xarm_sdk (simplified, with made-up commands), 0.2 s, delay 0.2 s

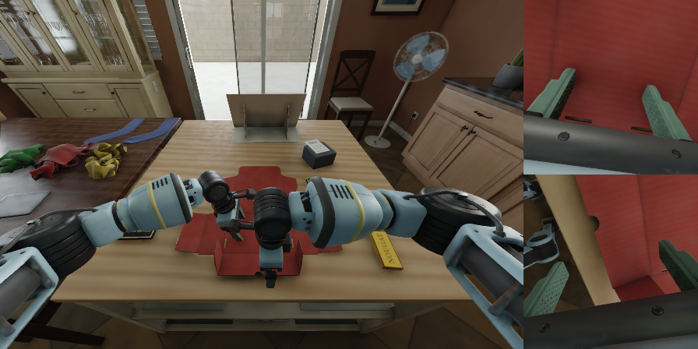R 397 -22 79, -1 -2 -100, 100 -2 -1, 103. L 534 75 17, 0 -27 -96, -100 1 0, 77. Base. Head 0 42. Camera 203 0 559, 74 0 -67, 0 -100 0
right.set_servo_cartesian([396.8, -21.9, 79.1, -179.3, 0.9, 88.8])
right.set_gripper_position(800)
left.set_servo_cartesian([534.5, 75.4, 16.9, -179.7, -15.8, -90.9])
left.set_gripper_position(594)
base.move(0.0, 0.0, 0.0)
head.move(0.1, 42.0)

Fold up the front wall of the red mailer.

right.set_servo_cartesian([420.0, -22.0, 38.0, -181.9, 0.9, 88.7])
left.set_servo_cartesian([528.7, 76.3, 1.0, -179.8, -15.2, -91.2])
left.set_gripper_position(606)
base.move(-0.1, 0.0, 0.0)
head.move(0.0, 42.0)
